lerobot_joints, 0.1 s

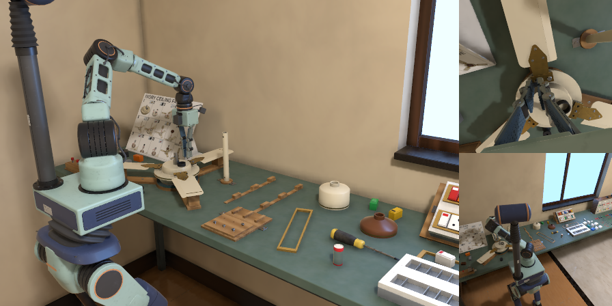R joints -57 51 -58 94 48 63 -15, 531 173 108, 0 0 -100, 0 -100 0, 10. Torso joints 321. Base. Camera -651 -1167 689, 69 65 -31, 67 -74 -3
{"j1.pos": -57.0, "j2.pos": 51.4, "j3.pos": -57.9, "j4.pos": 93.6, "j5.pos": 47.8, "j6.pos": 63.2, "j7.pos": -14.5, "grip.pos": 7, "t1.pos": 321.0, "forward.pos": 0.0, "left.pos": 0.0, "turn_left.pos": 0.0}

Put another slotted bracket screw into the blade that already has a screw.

{"j1.pos": -56.8, "j2.pos": 51.6, "j3.pos": -57.6, "j4.pos": 93.8, "j5.pos": 48.1, "j6.pos": 62.8, "j7.pos": -14.8, "grip.pos": 5, "t1.pos": 321.0, "forward.pos": 0.0, "left.pos": 0.0, "turn_left.pos": 0.0}
